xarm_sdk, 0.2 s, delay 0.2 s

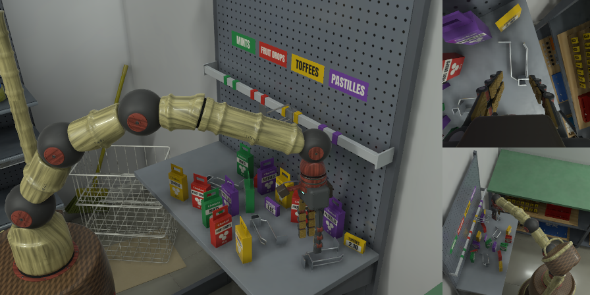R 786 -31 76, 4 -5 -100, 26 -97 6, 60. Base. Camera 603 -994 924, -4 86 -51, 100 3 -4
arm.set_servo_cartesian([785.9, -31.2, 75.7, 176.7, -1.4, 14.9])
arm.set_gripper_position(385)
base.move(0.0, 0.0, 0.0)

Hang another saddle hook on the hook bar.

arm.set_servo_cartesian([806.7, -37.7, 65.6, 179.8, -0.3, 13.4])
base.move(0.1, -0.1, 0.0)
